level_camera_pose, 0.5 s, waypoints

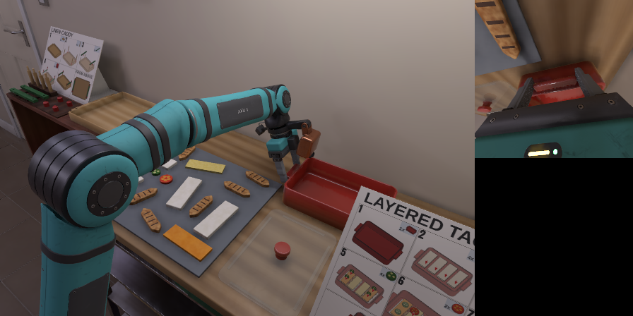R 181 566 754, 32 93 -21, 56 0 83, 80. Camera 620, 2 57 82, 100 -3 0
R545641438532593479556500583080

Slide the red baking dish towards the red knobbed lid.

R545641439532593479555500583097
